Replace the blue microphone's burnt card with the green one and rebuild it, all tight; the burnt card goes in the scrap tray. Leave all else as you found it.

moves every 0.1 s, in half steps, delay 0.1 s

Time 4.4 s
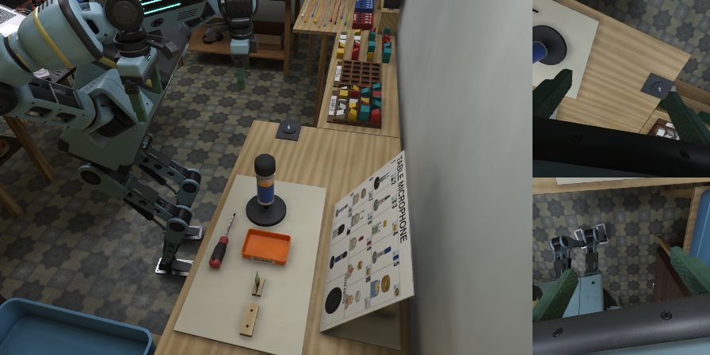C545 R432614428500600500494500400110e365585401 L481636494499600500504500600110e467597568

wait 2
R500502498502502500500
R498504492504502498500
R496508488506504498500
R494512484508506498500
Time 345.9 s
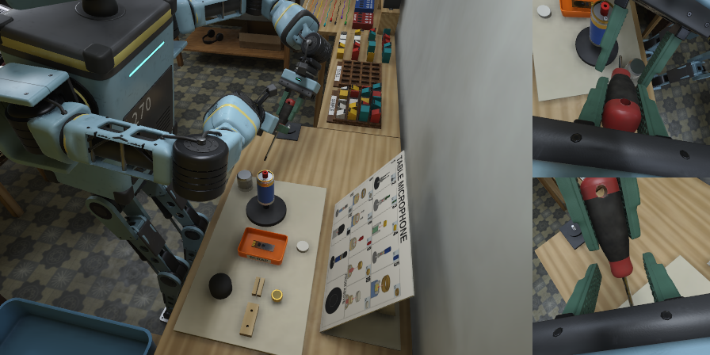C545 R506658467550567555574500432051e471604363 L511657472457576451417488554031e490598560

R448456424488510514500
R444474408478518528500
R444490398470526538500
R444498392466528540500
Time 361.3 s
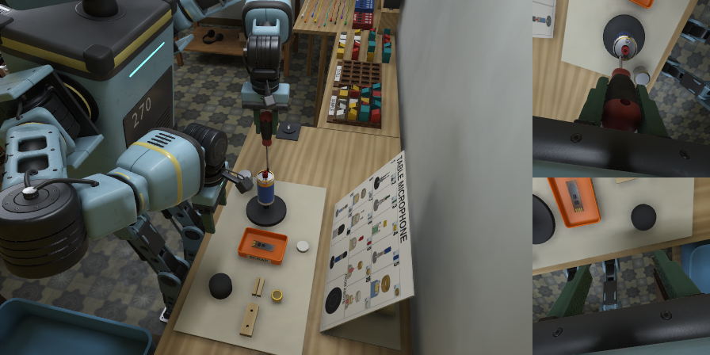C545 R470660382500600500478500402075e431586318 L499643437500600500401500489031e496564510

L502500500500390500500
L502502502500390502500e484470490
L502498502498390500500
L500498502500392500500
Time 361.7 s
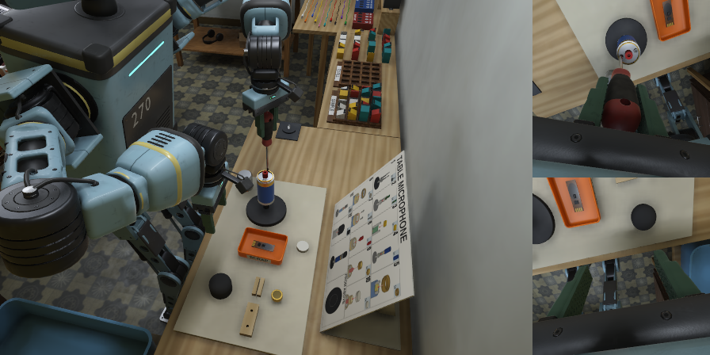C545 R470660382500600500478500402075e431586318 L500643437500600500433500425031e494559509

L498500502500392500500
L500500502500390500500e478470482
L500500502500390502500
L500500502500392502500e472466478
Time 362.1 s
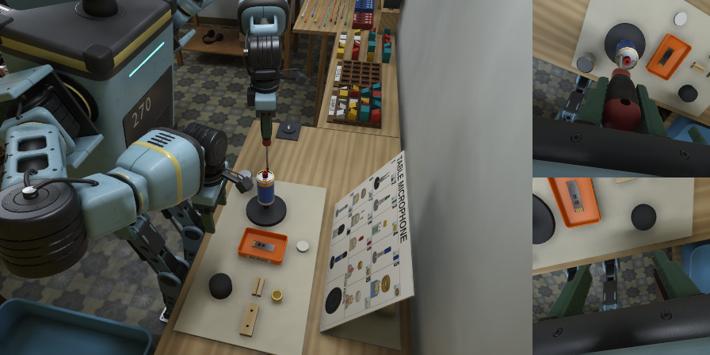C545 R470660382500600500478500402075e431586318 L500643437500600500510500401031e489552505

L498502502500392500500
L496506500500392500500
L496514502500398500500
L500510502500436500500
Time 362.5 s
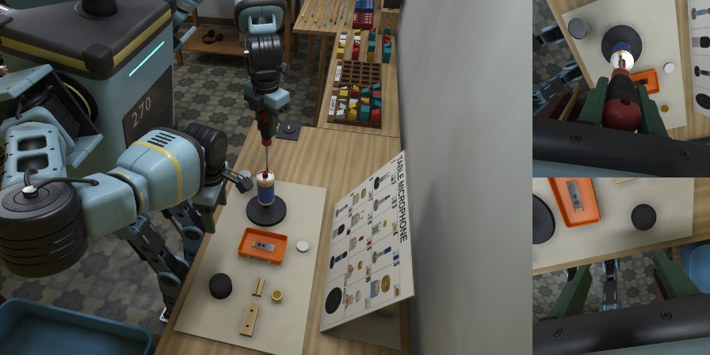C545 R470660382500600500478500402075e431586318 L500643438500600500580500441031e483545500

L500508500
L500506500500498500500
hold
L500506500500510500500
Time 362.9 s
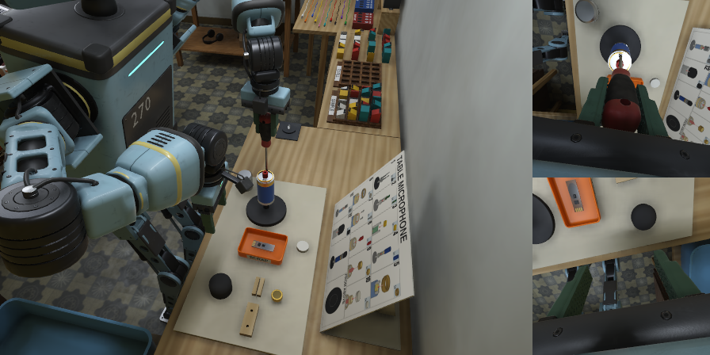C545 R470660382500600500478500402075e431586318 L500644438500600500594500466031e481543497

L502506500500548500500
L504506500500588500500
L504506500500608500500
L504506500498612500500
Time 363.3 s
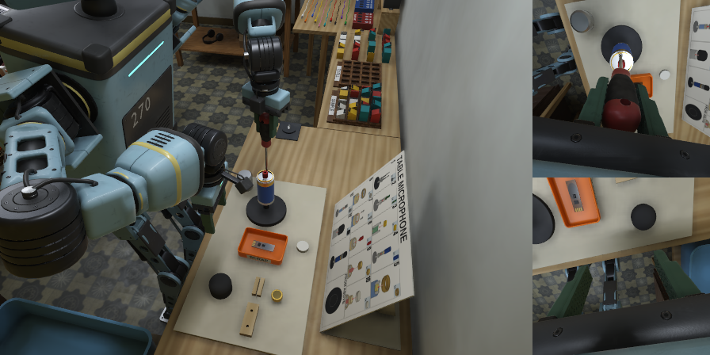C545 R470660382500600500478500402075e431586318 L500644437500600501578501437031e484546500

L504506498498612498500
L504506498500612498500
L504506498500612498500
L504504498498612498500e520530516
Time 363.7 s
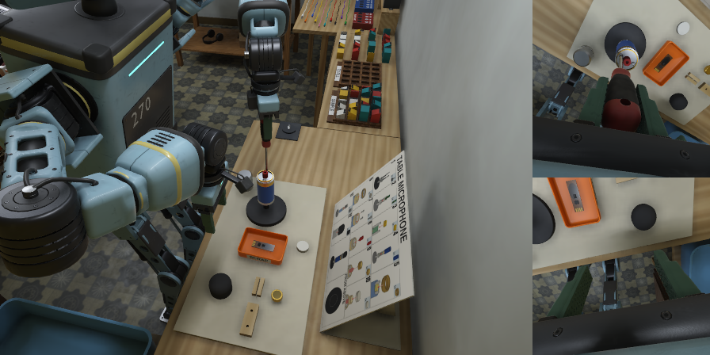C545 R470660382500600500478500402075e431586318 L500644437499600501506501400031e490554505

L504504498498612498500
L502504498498612496500
L502504498498612496500
L504504498498612498500
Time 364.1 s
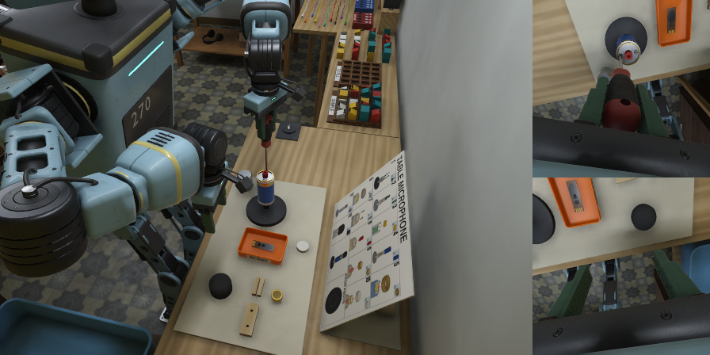C545 R470660382500600500478500402075e431586318 L499644437499600501430500429031e494560508

L504504500498612498500e514528512
L504504500498612498500
L502504500498612496500
L504504500498612496500e510522510
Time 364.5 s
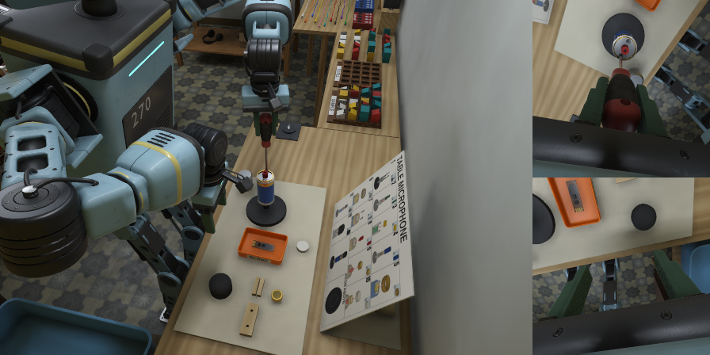C545 R470660382500600500478500402075e431586318 L499644437499600501400499504031e498567510

L504504500498612498500
L504504500498612498500
L504504502498612496500
L504504502498612496500e506518510
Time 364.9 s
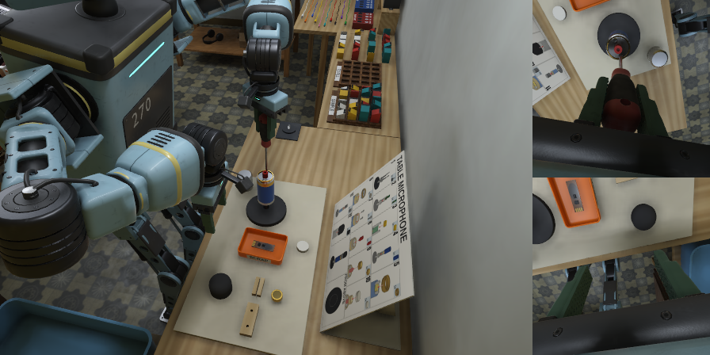C545 R470660382500600500478500402075e431586318 L498644437499600501436498577031e500572512

L506504502498612496500
L506502502500612498500
L506496502500612498500
L506488502500598496500e502506508
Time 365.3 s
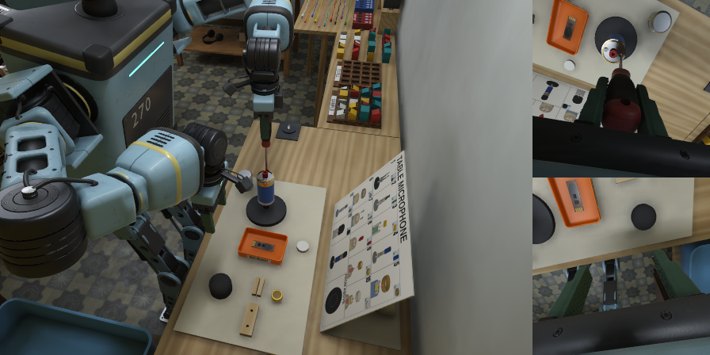C545 R470660382500600500478500402075e431586318 L498644437499600501514500599031e501576513

L504488500498520496500e496490504
L500494498500436498500e494484498
L498500498500398500500
L500502498498390502500e496484496
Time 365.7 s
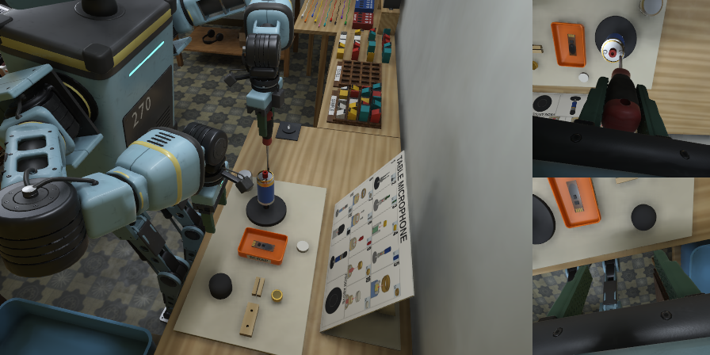C545 R470659382500600500478500402075e431586318 L499642438501600500530500595031e501575514

L500500498498390502500
L500500498498392500500e492478494
L500498498498392500500
L500500498498390502500e490476492
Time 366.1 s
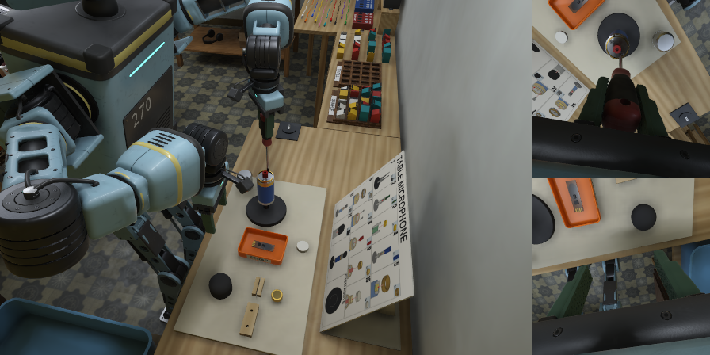C545 R470659382500600500478500402075e431586318 L499643437501600500441500581031e499570513

L502502498500390502500
L502498498500392500500
L502498498498392500500e488474492
L502500500498390500500
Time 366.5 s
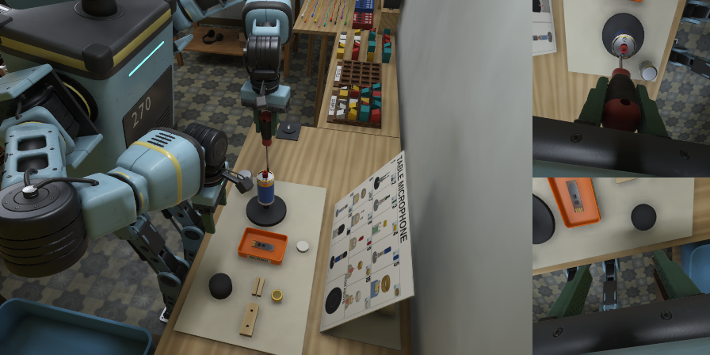C545 R470660382500600500478500402075e431586318 L499643437500600500402500521031e497567511

L502500500500390500500
L502500500500390502500e486472488
L502500500498392502500
L500500502500392500500
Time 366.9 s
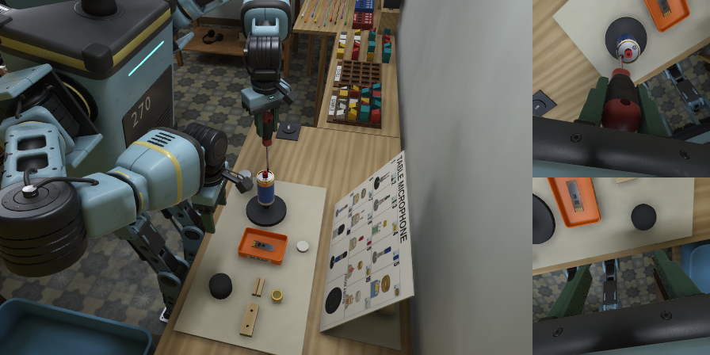C545 R470660382500600500478500402075e431586318 L500643437500600500419500441031e495561509

L500498502500390500500e478466484
L500500502500390500500
L500500502500392500500
L498502502500392502500e474466480
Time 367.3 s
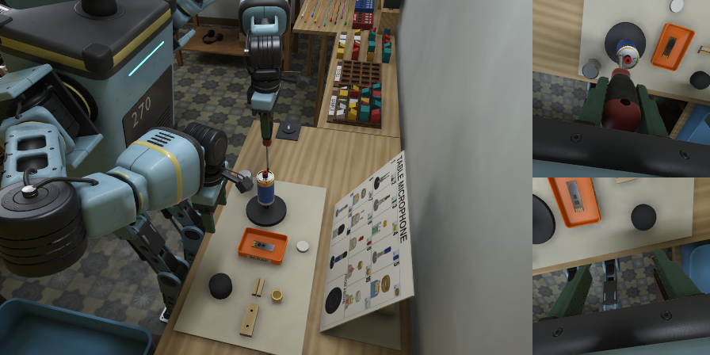C545 R470659382500600500478500402075e431586318 L500643437500600500490500401031e490554506

L500498502500390502500
L498500502500390500500
L496506502500392500500
L496514502500400502500
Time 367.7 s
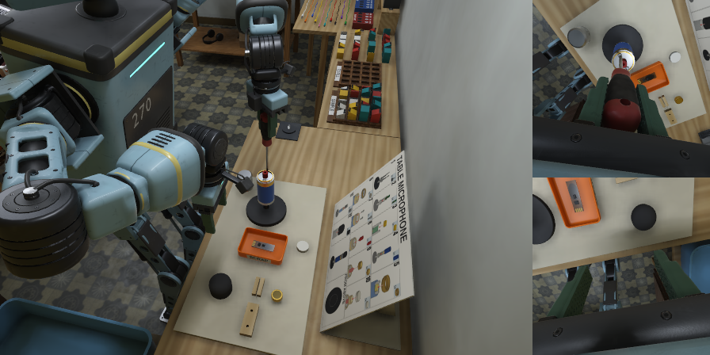C545 R470660382500600500478500402075e431586318 L500643437500600500567500426031e484546501

L500510502500438500500
L500508500500478500500
hold
hold
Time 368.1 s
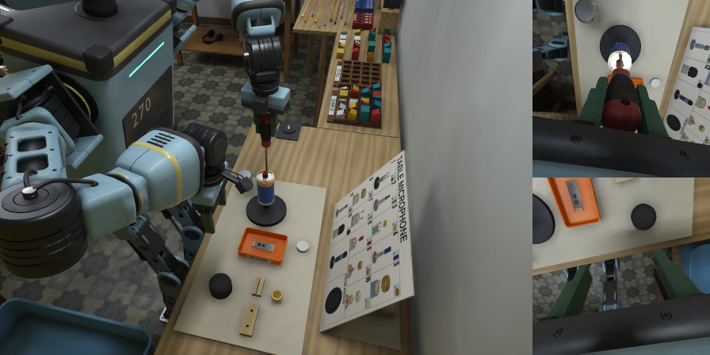C545 R470660382500600500478500402075e431586318 L500644438500600500594500466031e480543497

L502508500500548500500
L502508498500594500500e542538532
Re500502500 L504508498500610500500e548550540
R502500500 L504508500498612500500
